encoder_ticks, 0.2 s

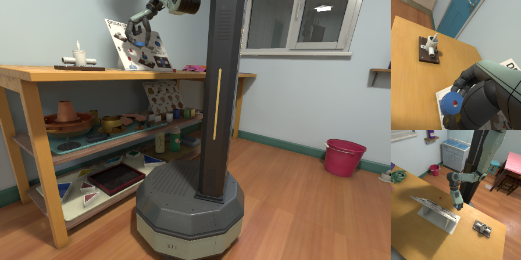R joints 49 -13 125 37 -102 -70, 356 -133 952, -1 -1 -100, 85 52 -1, 48, tips 20 22 149, 31 88 150, 8 89 150, -14 52 68. Torso joints 782. Base. Camera -214 868 836, 22 -92 -31, -97 -25 5
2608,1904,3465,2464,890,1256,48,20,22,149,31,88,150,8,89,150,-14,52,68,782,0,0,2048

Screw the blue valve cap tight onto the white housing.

2497,1895,3470,2462,914,1283,33,21,41,145,30,79,148,8,80,148,-14,52,68,782,0,0,2048
